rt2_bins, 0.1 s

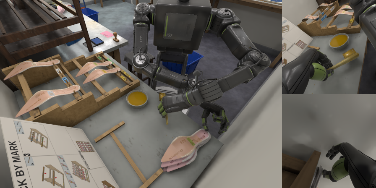R 573 219 832, 96 -2 -27, 4 100 9, 40, tips 15 19 124, 24 74 125, 7 74 125, -10 40 66, -22 39 60. L 528 8 855, -15 -12 -98, -19 98 -9, 3, tips 15 -40 124, 21 -58 124, 4 -60 126, -12 -59 122, -28 -65 110. Base. Camera 924 -16 1387, -65 -16 -75, -23 97 -1

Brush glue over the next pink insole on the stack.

0 128 128 128 128 128 128 147 128 128 128 128 128 128 128 128 128 128 128 128 128 128 128 135 130 138 140 120 127 255 128 128 128 128 128 128 128 128 128 128 128 128 128 128 128 128 128 128
